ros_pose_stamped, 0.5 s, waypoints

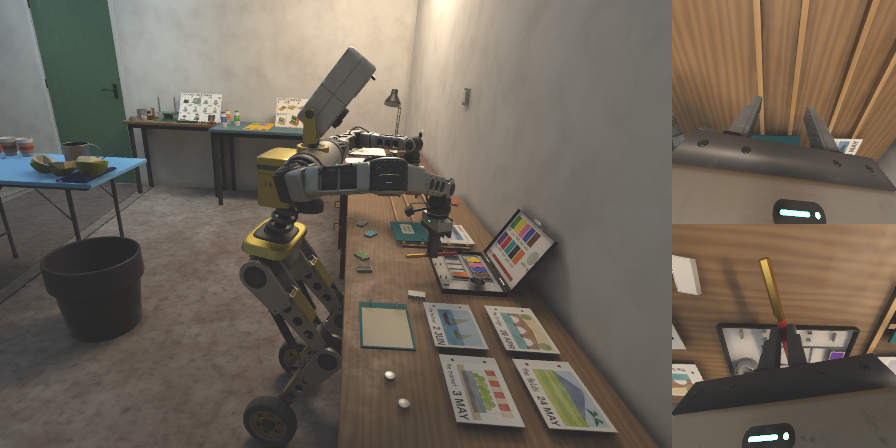R 449 -80 70, 0 0 -100, -44 90 0, 10. L 338 402 97, 1 0 -100, 100 4 1, 60. Base. Camera 402 -1204 596, -21 90 -38, 97 24 4
right_pose: {position: {x: 0.4490, y: -0.0801, z: 0.0701}, orientation: {x: 0.225, y: -0.974, z: 0.000, w: 0.000}}
right_gripper: {position: 0.0103}
left_pose: {position: {x: 0.3378, y: 0.4018, z: 0.0966}, orientation: {x: 0.694, y: 0.720, z: 0.002, w: 0.001}}
left_gripper: {position: 0.0596}
base: {forward: 0.0000, left: 0.0000, turn_left: 0.000}

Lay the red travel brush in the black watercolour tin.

right_pose: {position: {x: 0.4657, y: -0.0731, z: 0.0702}, orientation: {x: 0.556, y: -0.831, z: -0.001, w: -0.004}}
right_gripper: {position: 0.0000}
left_pose: {position: {x: 0.3378, y: 0.4019, z: 0.0966}, orientation: {x: 0.694, y: 0.720, z: 0.002, w: 0.002}}
base: {forward: -0.0001, left: 0.0000, turn_left: 0.000}
